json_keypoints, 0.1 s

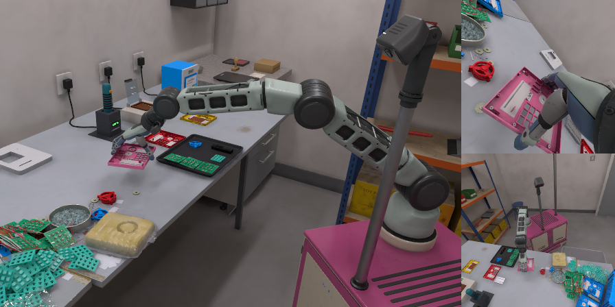R 574 792 90, 2 2 -100, 45 89 3, 81, tips 13 -21 98, 18 100 99, 3 99 100, -11 98 97, -24 90 84. Camera -606 928 688, 84 -33 -44, -33 -94 7
{"arm": {"points": [571.1, 789.4, 210.0, 551.4, 747.1, 88.5, 596.7, 836.9, 91.6], "thumb": [13.3, -21.0, 97.9], "index": [17.8, 99.8, 98.7], "middle": [3.3, 98.7, 100.1], "ring": [-10.7, 98.4, 96.9], "little": [-23.8, 90.1, 84.1]}}

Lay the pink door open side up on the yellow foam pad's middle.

{"arm": {"points": [533.4, 797.7, 212.3, 520.4, 752.8, 90.9, 551.1, 848.6, 93.9], "thumb": [10.3, -18.3, 98.9], "index": [17.7, 91.1, 102.6], "middle": [4.0, 93.1, 101.8], "ring": [-10.5, 93.1, 98.7]}}
